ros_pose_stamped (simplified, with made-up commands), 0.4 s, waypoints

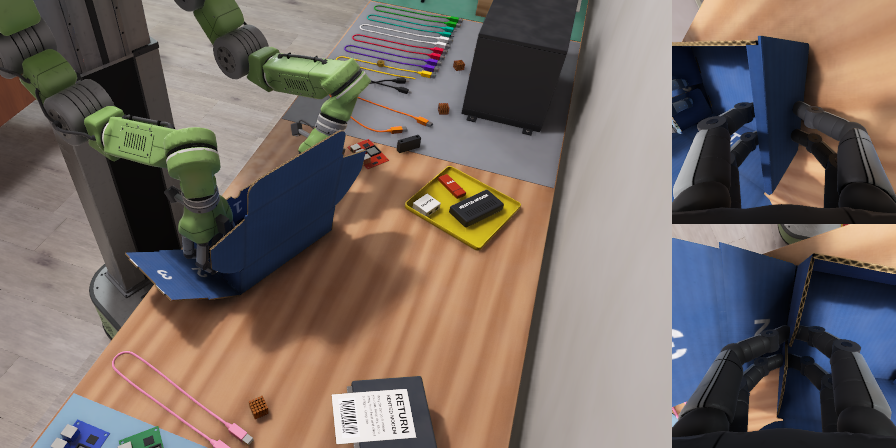R 500 -138 46, 1 1 -100, -18 98 1, 0, tips 19 2 141, 18 14 144, -18 6 142, -18 -6 142. L 494 99 42, 5 -49 -87, 1 87 -49, 23, tips 19 16 143, 18 -24 145, -18 -23 145, -18 16 143. Base. Camera 1150 -503 891, -47 51 -72, 71 70 3
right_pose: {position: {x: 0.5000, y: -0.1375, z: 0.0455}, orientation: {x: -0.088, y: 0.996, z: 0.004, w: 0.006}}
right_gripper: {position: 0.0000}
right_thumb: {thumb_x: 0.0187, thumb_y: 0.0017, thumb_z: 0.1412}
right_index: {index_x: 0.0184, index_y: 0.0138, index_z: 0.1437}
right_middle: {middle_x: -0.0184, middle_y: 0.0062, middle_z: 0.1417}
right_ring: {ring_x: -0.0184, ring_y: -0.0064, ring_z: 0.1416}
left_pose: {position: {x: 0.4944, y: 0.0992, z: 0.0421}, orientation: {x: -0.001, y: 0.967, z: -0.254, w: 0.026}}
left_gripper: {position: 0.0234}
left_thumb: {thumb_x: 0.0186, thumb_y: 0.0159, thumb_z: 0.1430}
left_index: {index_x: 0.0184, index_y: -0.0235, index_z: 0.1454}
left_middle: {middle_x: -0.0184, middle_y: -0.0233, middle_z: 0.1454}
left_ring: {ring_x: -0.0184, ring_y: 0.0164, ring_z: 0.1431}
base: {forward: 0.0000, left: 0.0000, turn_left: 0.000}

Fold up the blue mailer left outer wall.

right_pose: {position: {x: 0.4991, y: -0.1378, z: 0.0361}, orientation: {x: -0.089, y: 0.996, z: 0.001, w: 0.006}}
right_thumb: {thumb_x: 0.0184, thumb_y: 0.0202, thumb_z: 0.1285}
right_index: {index_x: 0.0184, index_y: -0.0224, index_z: 0.1215}
right_middle: {middle_x: -0.0184, middle_y: -0.0219, middle_z: 0.1235}
right_ring: {ring_x: -0.0184, ring_y: 0.0215, ring_z: 0.1227}
left_pose: {position: {x: 0.4953, y: 0.0911, z: 0.0322}, orientation: {x: 0.001, y: 0.987, z: -0.157, w: 0.032}}
left_gripper: {position: 0.0136}
left_thumb: {thumb_x: 0.0186, thumb_y: 0.0155, thumb_z: 0.1421}
left_index: {index_x: 0.0184, index_y: -0.0245, index_z: 0.1453}
left_middle: {middle_x: -0.0184, middle_y: -0.0242, middle_z: 0.1454}
left_ring: {ring_x: -0.0184, ring_y: 0.0158, ring_z: 0.1427}
base: {forward: 0.0000, left: 0.0001, turn_left: 0.000}
